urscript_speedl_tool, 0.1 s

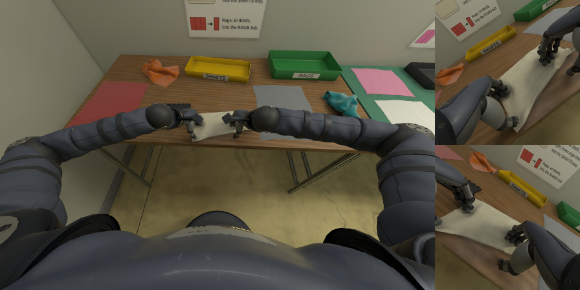R 69 485 376, -19 98 2, -10 -4 99, 45, tips 15 17 124, 21 77 125, 4 77 125, -13 78 121, -28 80 109. L -87 486 379, 19 98 -1, -20 3 -98, 53, tips 15 -12 125, 21 -79 126, 4 -80 126, -13 -80 122, -28 -81 110. Base. Head 3 58. Camera 1353, 0 85 53, 100 0 0

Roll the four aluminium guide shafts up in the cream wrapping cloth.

speedl(in_tool([-0.004, 0.027, -0.053, 0.00, 0.00, 0.00]), a=5) # right
rq_move(135) # right
set_thumb([0.000, 0.000, 0.000]) # right
set_index([0.000, 0.000, 0.000]) # right
set_middle([0.000, 0.000, 0.000]) # right
set_ring([0.000, 0.000, 0.000]) # right
set_little([0.000, 0.000, 0.000]) # right
speedl(in_tool([0.006, -0.014, -0.054, 0.00, 0.00, 0.00]), a=5) # left
rq_move(107) # left
set_thumb([0.000, 0.000, 0.000]) # left
set_index([0.000, 0.000, 0.000]) # left
set_middle([0.000, 0.000, 0.000]) # left
set_ring([0.000, 0.000, 0.000]) # left
set_little([0.000, 0.000, 0.000]) # left
set_base([0.000, 0.000, 0.00])
set_head([0.00, 0.00])
